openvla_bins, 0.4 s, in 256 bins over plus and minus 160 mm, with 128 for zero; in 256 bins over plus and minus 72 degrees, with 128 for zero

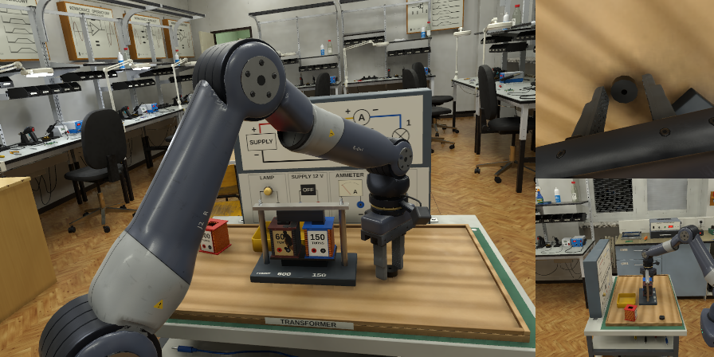R 238 174 781, 10 96 28, -77 25 -59, 43. Camera 1294, -10 -96 -27

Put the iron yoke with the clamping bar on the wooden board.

117 76 115 127 117 125 106
